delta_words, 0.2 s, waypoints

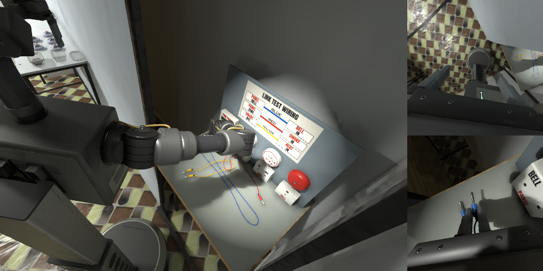R 102 912 828, -20 87 46, 91 0 42, 13. L -526 303 692, 0 100 0, 99 0 -13, 110. Base. Camera 1842, 6 72 69, 100 -9 0

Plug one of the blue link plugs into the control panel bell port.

R right 1 up 21 away 8 cw 16 close 13 L right 0 B500500500
